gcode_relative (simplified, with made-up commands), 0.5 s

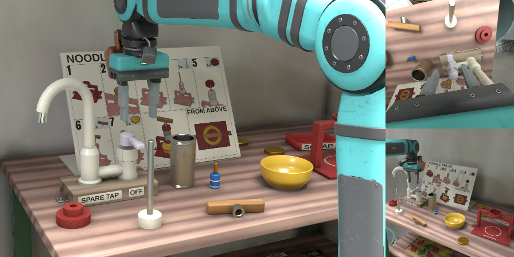R 683 -86 188, 0 1 -100, 24 97 0, 53. Camera -227 665 515, 68 -68 -29, -70 -72 4

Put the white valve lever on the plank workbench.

G91 G1 X35.8 Y-8.5 Z-8.1 A0.3 B-0.2 C-1.9 S52.6
